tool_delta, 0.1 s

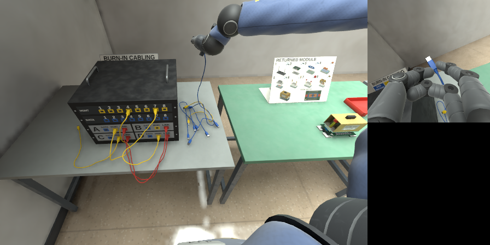R 87 315 854, -9 35 93, 89 45 -9, 0, tips 0 1 168, 15 25 178, -15 -24 120. Base. Head -14 46. Camera 1572, 0 73 69, 100 0 0

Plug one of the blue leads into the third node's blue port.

R525484507500502500500t500515489i500476491m500499499 B500500500 E500500
